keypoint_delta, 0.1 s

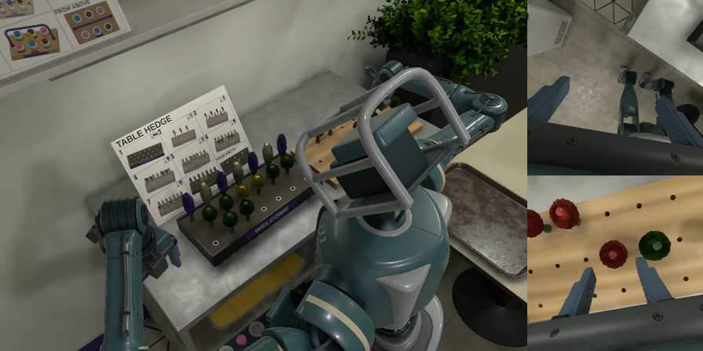R 298 906 1173, -21 94 27, 78 -1 63, 52. L -256 713 423, -1 100 0, 53 0 84, 110. Base. Camera 1897, -5 71 70, 100 6 0

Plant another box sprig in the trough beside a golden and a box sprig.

R531504527500500502500500502 L500501500 B500500500
